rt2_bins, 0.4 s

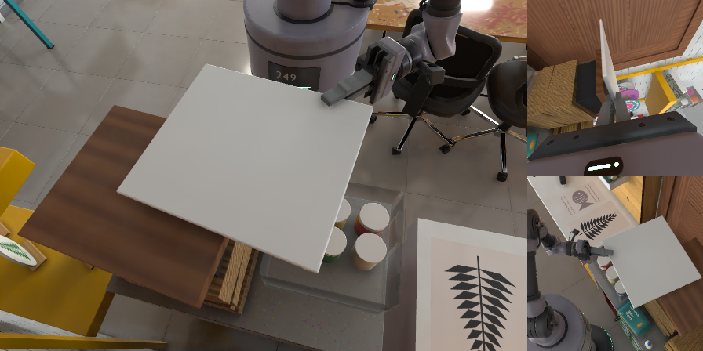R 416 116 1409, 74 -68 0, 0 0 100, 6. Camera 814 124 1841, -45 -18 -87, -24 97 -7

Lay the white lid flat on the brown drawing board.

0 149 58 125 128 127 119 255
